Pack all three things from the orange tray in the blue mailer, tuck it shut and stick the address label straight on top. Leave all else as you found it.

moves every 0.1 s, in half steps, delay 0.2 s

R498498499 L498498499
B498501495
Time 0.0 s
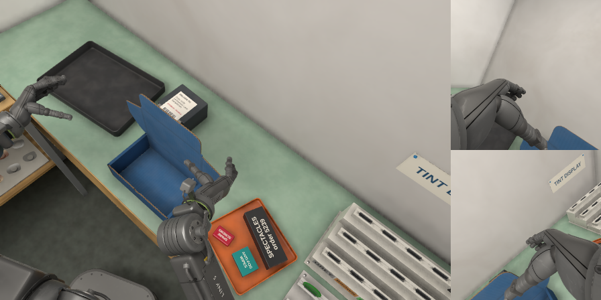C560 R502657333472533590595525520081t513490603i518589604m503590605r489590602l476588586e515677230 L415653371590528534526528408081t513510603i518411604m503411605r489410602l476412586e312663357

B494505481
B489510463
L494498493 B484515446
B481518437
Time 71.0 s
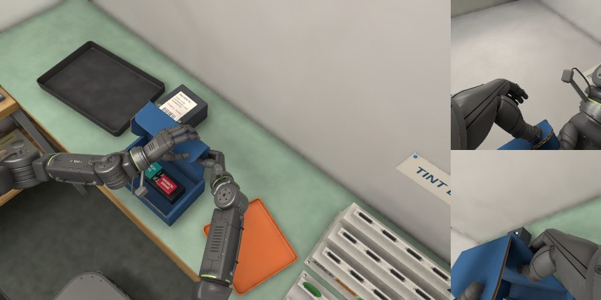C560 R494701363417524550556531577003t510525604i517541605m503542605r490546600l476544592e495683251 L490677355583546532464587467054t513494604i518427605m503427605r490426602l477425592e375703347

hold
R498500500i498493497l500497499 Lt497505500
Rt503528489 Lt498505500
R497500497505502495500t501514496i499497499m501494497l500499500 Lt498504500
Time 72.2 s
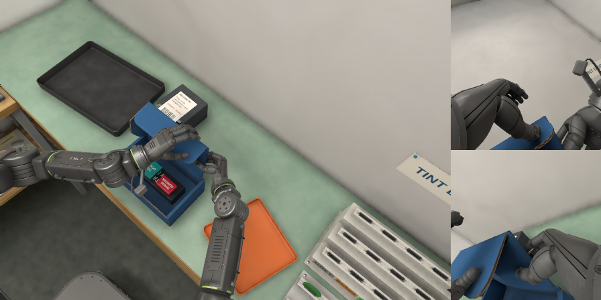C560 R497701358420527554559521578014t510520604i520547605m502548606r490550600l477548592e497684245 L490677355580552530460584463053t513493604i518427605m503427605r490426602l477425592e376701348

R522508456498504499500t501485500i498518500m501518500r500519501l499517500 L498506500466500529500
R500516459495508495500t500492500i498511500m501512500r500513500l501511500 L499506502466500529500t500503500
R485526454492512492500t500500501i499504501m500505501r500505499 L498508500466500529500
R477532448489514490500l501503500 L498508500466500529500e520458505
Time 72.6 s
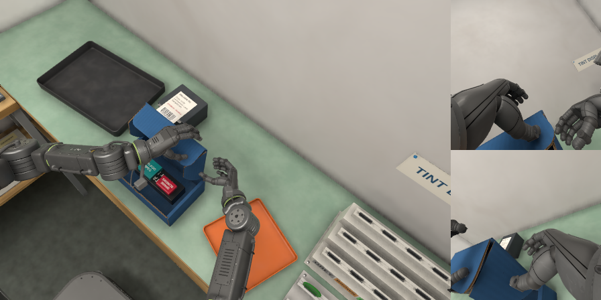C560 R504701351421527555560521577054t512504604i519571605m503570604r490571603l476569592e498683239 L490679355571568519449568448053t512493603i518427605m503427605r490426602l477425592e378695350

R472538445487516491500r500499500 L498510499466500529500
R471542449485518491500l500502500 L498510499466500529500
R470548460485518489500 L498512499466502529500t500502501e521460501
R472550476487518489500 L496512499466502529500e517454504
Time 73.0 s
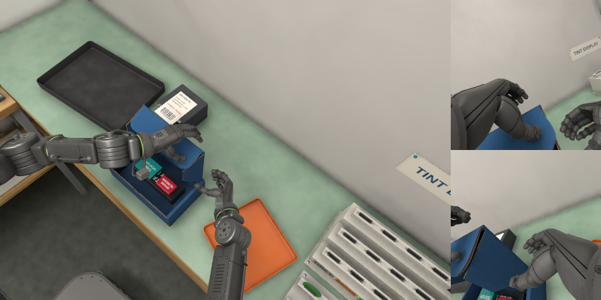C560 R502706344426533559566522571055t512505605i518573605m503573605r490573602l477574592e499681229 L490680355561579507440551438054t512493603i518427605m503427605r490426602l477425592e381689351

R473552490487516491500 L496514499466500529500t501500501e516444506
R475546500488514493500 L496514499466500529500e514444505
R479538505490512494500 L496514499466500529500e517442502
R485526506 L496512499473500523500e515452501
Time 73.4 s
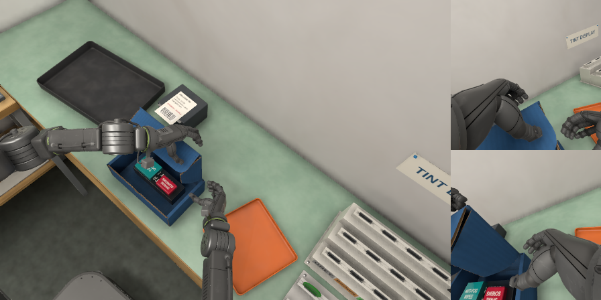C560 R498714339434542563575523562055t512505605i518573605m503573605r490573602l477574592e500675224 L490683354548587491433529431055t512495604i518427605m503427605r490426602l477425592e384682352

R489514505497506497500
hold
hold
Lt499498500
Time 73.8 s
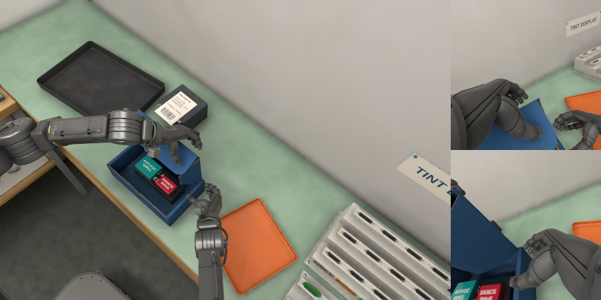C560 R496719340439546565578524557055t512505605i518573605m503573605r490573602l477574592e500674226 L489685353535591476431508428056t513495605i518427605m503427605r490426602l477425592e386674352

L498500499
R496500499
R494506499
R490514502
R490520502e499508515
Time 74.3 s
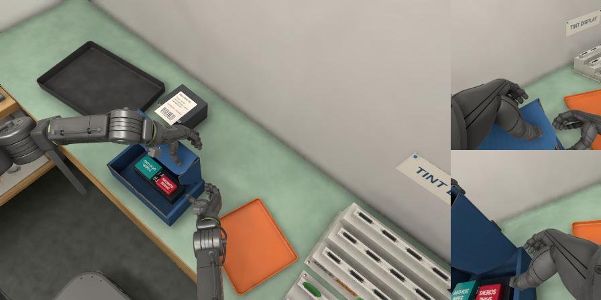C560 R496720340440546565579524557055t512505605i518573605m503573605r490573602l477574592e500675226 L489685353535591476431507428055t513495604i518427605m503427605r490426602l477425592e386673352

R492524502e499508515 Lt499498500
R494522501 L493502496501500498500
R496518499 L486506487505500495500e488506509
R496514499t498501499 L478512477508500492500e474506519
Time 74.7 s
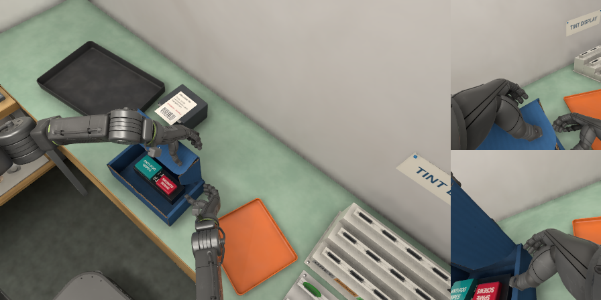C560 R495722341439546565579524557055t513505605i518573605m503573605r490573602l477574592e500676227 L489685353535591476431507428055t513495604i518427605m503427605r490426602l477425592e386673352

Rt495502499 L470518468512500489500e463504525
Rt493503499 L464526461516500488500e456502529
Rt491503500 L460534456518500487500t499499500e457512525
Rt489504500 L458542453517500486500e460524520
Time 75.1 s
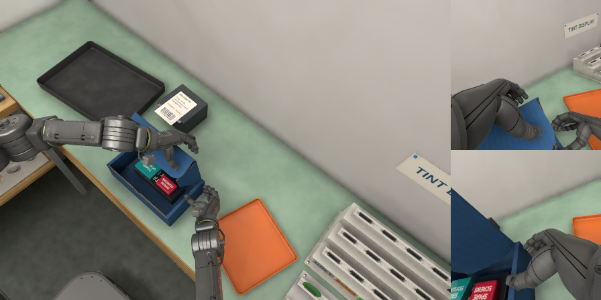C560 R495724340439546565579524557056t519504604i518573605m503573605r490573602l477574592e500677227 L486686350538590480431513428054t513494604i518427605m503427605r490426602l477425592e383674354

Rt488504500 L458546453519502483500
Rt487504500 L458552455519502483500t498500500
Rt486504499 L461554458519502483500l499500500
Rt485505499 L466556461517500484500
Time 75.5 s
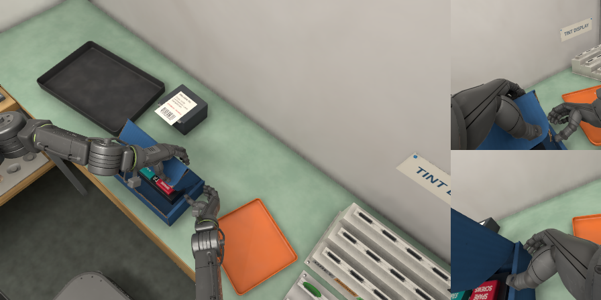C560 R495724341439546565579524557056t518505604i518573605m503573605r490573602l477574592e500677227 L480692343545589488433525430054t513494604i518427605m503427605r490426602l477425592e376676358

Rt485505499 L471554466515500486500l499499500
Rt484505499 L477548473513500486500t497500500
Rt484505499 L481542480512500489500m500500501
R498508500t483505498 L486532487510500491500l501500500
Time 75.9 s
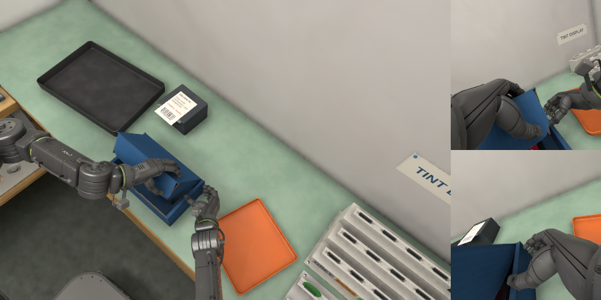C560 R495724341439546565579524557055t517505604i518573605m503573605r490573602l477574592e500676227 L476700337551586496435536433055t513494604i518427605m503427605r490426602l477425592e371684358

Rt482506498 Ll500501500
Lm501501500
Rt481506498 Lm501502500r500501500
hold
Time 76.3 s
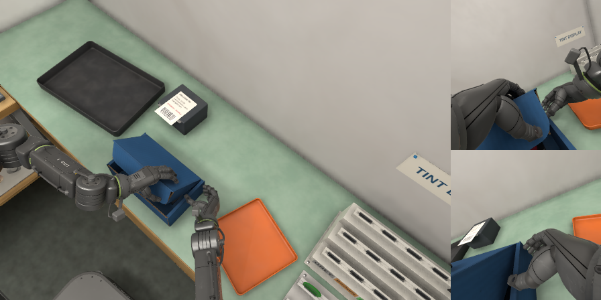C560 R495724341439546565579524557055t516505604i518573605m503573605r490573602l477574592e500676228 L474704335555584500437542435057t513496604i518427605m503426606r490426602l477425592e369689357

Rt480506498 Lt498497500m500502500
Rt480506497 Lr500502500
Rt480507497 L500504500500502500500
Rt479507497 L500508500500504498500t498496500e497498503
Rt479507497 L500514500501504498500r499502500
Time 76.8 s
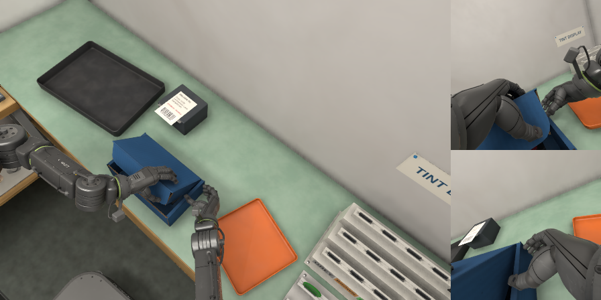C560 R495723341439545565579525557055t515505605i518573605m503573605r490573602l477574592e500676228 L474705335555583501437542435057t513496604i518427605m504426605r490426602l477425592e369690357

L500520500m499502500
Rt479507497 L498526500
L498530499501500498500t498495500
Rt479506496 L496532499501500498500m500502500
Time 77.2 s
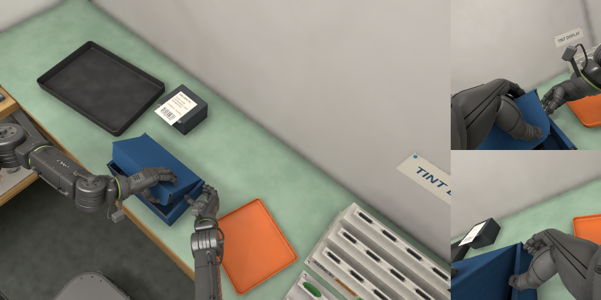C560 R495723341439545565579525557054t514506604i518573605m503573605r490573602l477574592e500676228 L474706335556583500436543436057t513496604i518427605m504426605r489426602l477425592e369690357

L495530497503500497500t498494500
L498530499t498493500r500502500
L498524499m500502500
Rt480506497 L498520500t499492500
